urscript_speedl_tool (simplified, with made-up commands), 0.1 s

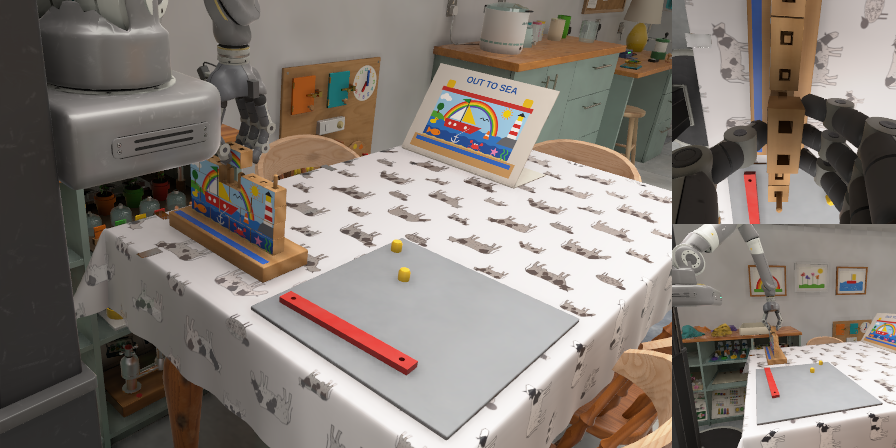R -168 399 1154, 3 100 3, 69 -4 73, 25, tips 0 -25 175, 30 23 178, 0 23 178, -30 23 178. Base. Camera 612, 3 43 90, 100 -8 0

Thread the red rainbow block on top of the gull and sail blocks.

speedl(in_tool([0.005, 0.002, 0.058, 0.00, 0.00, 0.00]), a=5)
rq_move(239)
set_thumb([0.000, 0.000, 0.000])
set_index([0.000, 0.000, 0.000])
set_middle([0.000, 0.000, 0.000])
set_ring([0.000, 0.000, 0.000])
set_base([0.000, 0.000, 0.00])
